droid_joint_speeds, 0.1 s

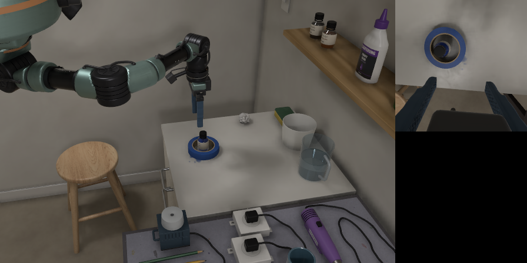R joints 39 93 -90 82 92 -91 43, 552 18 183, 0 0 -100, 0 -100 0, 72. Torso joints 536. Camera 362 -949 833, 16 80 -58, 98 -20 -1

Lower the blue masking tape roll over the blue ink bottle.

[0.00, 0.00, 0.01, 0.00, 0.00, -0.01, 0.01, 0.00, 0.000]
